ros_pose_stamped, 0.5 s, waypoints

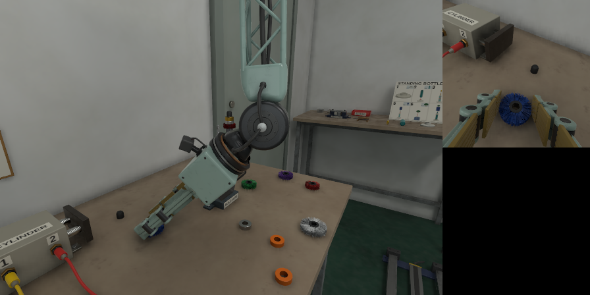R 672 -235 31, 67 30 -68, 42 -91 0, 56. Camera 266 49 351, 56 -77 -30, -81 -58 -2
pose: {position: {x: 0.6718, y: -0.2351, z: 0.0315}, orientation: {x: -0.896, y: -0.195, z: -0.390, w: 0.084}}
gripper: {position: 0.0556}

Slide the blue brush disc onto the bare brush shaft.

pose: {position: {x: 0.6667, y: -0.2618, z: 0.1013}, orientation: {x: -0.908, y: -0.136, z: -0.393, w: 0.060}}
gripper: {position: 0.0459}
